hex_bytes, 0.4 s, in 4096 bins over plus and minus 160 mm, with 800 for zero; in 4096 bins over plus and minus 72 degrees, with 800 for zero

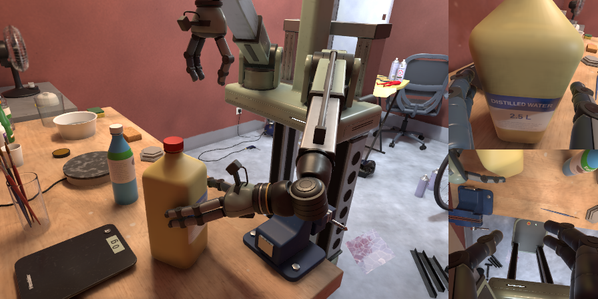R -33 148 712, 0 100 0, -77 0 64, 56, tips 0 -37 146, 12 36 147, -12 36 147. L -63 370 532, -90 26 36, 37 0 93, 126, tips 0 75 146, 12 -74 147, -12 -74 147. Camera 529, 1 43 90, 100 -1 0

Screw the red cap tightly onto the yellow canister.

8008018008008008008EB80080080080080080080080080083B7FE4C8800800800000800800800800800800800800800
